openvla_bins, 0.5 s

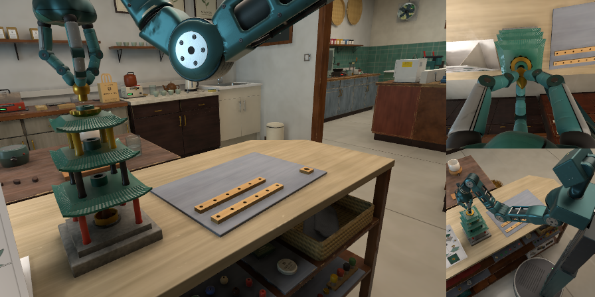R -268 -132 492, 4 95 30, 100 -6 7, 13, tips 0 -12 152, 13 8 152, -14 8 152. Base. Camera 360, -4 -95 -30

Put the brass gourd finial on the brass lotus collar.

128 138 131 128 128 128 0 128 128 128 128 128 128 128 128 128 128 128 128
